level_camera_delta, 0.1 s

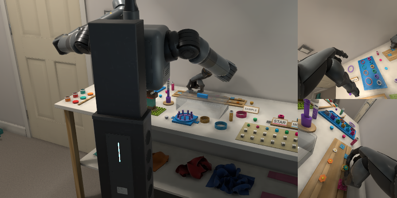R 262 709 1825, -1 100 1, -77 -1 64, 12, tips 17 27 108, 26 66 109, 6 44 75, -13 40 66. L -109 364 1812, 0 100 0, -30 0 -95, 71, tips 17 13 122, 29 -105 124, 6 -44 75, -13 -40 67. Base. Camera 725, -1 38 93, 100 3 0

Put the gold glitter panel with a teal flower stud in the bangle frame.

R500500500500500500498t500503500i500497500m500500500r500501499 L500500500500500500499t500500500i500500500m500500501r500500500 B500500500
